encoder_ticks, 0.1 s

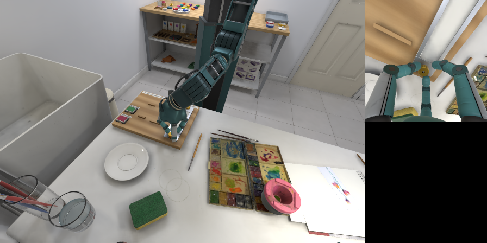R joints 40 23 68 -40 -88 -96, 368 -328 43, -1 1 -100, 55 83 0, 32, tips 0 -21 151, 21 12 152, -24 14 153. Torso joints 718. Base. Camera 780 -392 539, -67 16 -72, 18 98 5
2498,2311,2823,1597,1047,957,32,0,-21,151,21,12,152,-24,14,153,718,0,0,2048

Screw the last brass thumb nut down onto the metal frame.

2516,2231,2948,1672,1227,655,31,0,-24,151,21,12,152,-21,13,152,718,0,0,2048
